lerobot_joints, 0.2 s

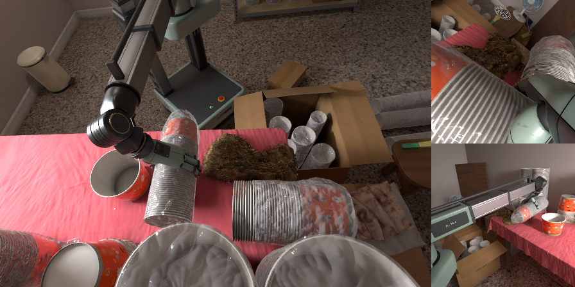R joints 43 96 219 219 -152 91 90, 712 -519 866, -4 -18 -98, 68 72 -16, 96, tips 16 -15 121, 21 116 117, 4 117 118, -13 117 115. Torso joints 488. Camera 1032 -534 1450, -43 23 -87, 66 74 -13
{"j1.pos": 43.3, "j2.pos": 96.0, "j3.pos": 219.1, "j4.pos": 219.1, "j5.pos": -152.2, "j6.pos": 91.1, "j7.pos": 89.7, "grip.pos": 100, "thumb_x.pos": 16.0, "thumb_y.pos": -14.9, "thumb_z.pos": 120.6, "index_x.pos": 21.0, "index_y.pos": 116.2, "index_z.pos": 117.1, "middle_x.pos": 3.9, "middle_y.pos": 116.9, "middle_z.pos": 118.3, "ring_x.pos": -12.6, "ring_y.pos": 116.6, "ring_z.pos": 115.3, "t1.pos": 488.2}

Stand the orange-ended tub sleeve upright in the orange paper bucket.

{"j1.pos": 43.3, "j2.pos": 96.0, "j3.pos": 219.2, "j4.pos": 219.2, "j5.pos": -152.2, "j6.pos": 91.2, "j7.pos": 89.8, "grip.pos": 100, "thumb_x.pos": 14.0, "thumb_y.pos": 18.1, "thumb_z.pos": 124.6, "index_x.pos": 21.0, "index_y.pos": 99.2, "index_z.pos": 122.1, "middle_x.pos": 4.9, "middle_y.pos": 106.8, "middle_z.pos": 120.3, "ring_x.pos": -12.7, "ring_y.pos": 112.6, "ring_z.pos": 116.9, "t1.pos": 488.3}
